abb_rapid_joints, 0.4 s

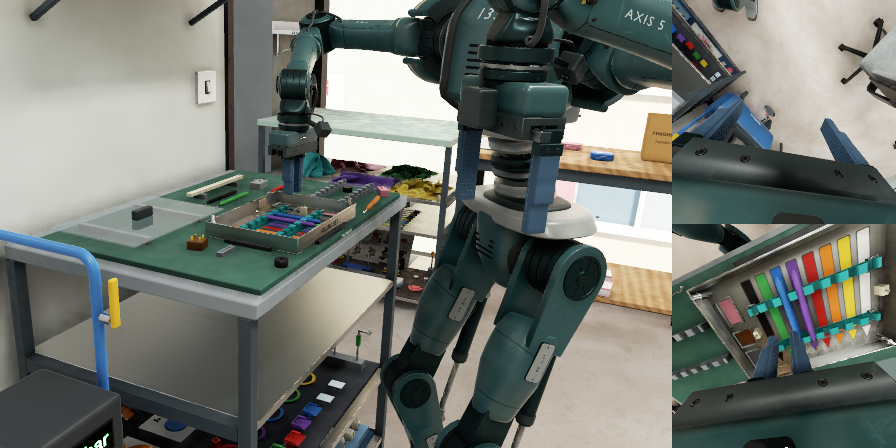R joints 93 57 -113 122 -100 72 -62, 367 -224 927, 0 0 -100, 78 63 0, 18. L joints 20 87 -5 105 91 -105 16, 360 479 1089, 0 0 -100, 0 100 0, 110. Torso joints 457. Base. Camera 725 993 1251, -34 -89 -30, -94 34 4
T_ROB_R: MoveAbsJ [92.6,56.7,-112.9,121.9,-100.1,71.5,-62.4], vmax, fine, tool0;
T_ROB_R: g_MoveTo 17.6;
T_ROB_L: MoveAbsJ [19.7,86.6,-5.2,105.0,90.6,-104.9,15.9], vmax, fine, tool0;
T_ROB_L: g_MoveTo 110.0;
Set_torso [457.2];
Set_base [0.0,0.0,0.0];

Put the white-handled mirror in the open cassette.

T_ROB_R: MoveAbsJ [92.3,77.7,-112.1,123.5,-101.0,73.0,-43.5], vmax, fine, tool0;
Set_base [-0.1,0.0,0.0];
